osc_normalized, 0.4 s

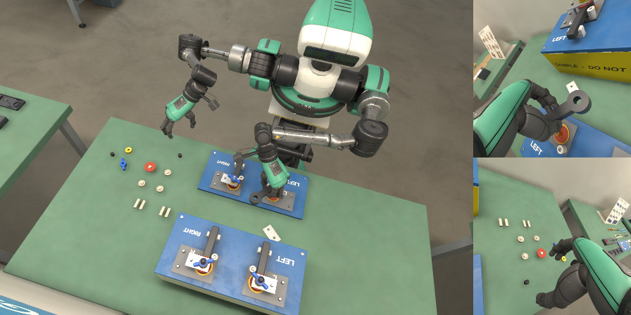R 410 -419 195, 1 0 -100, 73 -69 0, 72, tips 15 3 124, 24 90 125, 6 90 125, -10 40 66, -21 39 60. L 517 -64 144, 0 -1 -100, -62 -79 1, 17, tips 15 -30 124, 24 -61 125, 6 -62 125, -10 -43 56, -22 -41 51. Base. Camera 947 -126 990, -52 -8 -85, -27 96 8

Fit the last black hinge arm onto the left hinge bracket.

[0.380, -0.489, -0.297, 0.004, -0.005, -0.227, -0.50, 0.000, 0.000, 0.000, 0.000, 0.000, 0.000, 0.000, 0.000, 0.000, 0.000, 0.000, 0.000, 0.000, 0.000, 0.000, -0.400, 0.114, -0.033, 0.006, 0.005, 0.657, 0.96, 0.000, 0.000, 0.000, 0.000, 0.000, 0.000, 0.000, 0.000, 0.000, 0.000, 0.000, 0.000, 0.000, 0.000, 0.000, 0.000, 0.000, 0.000]
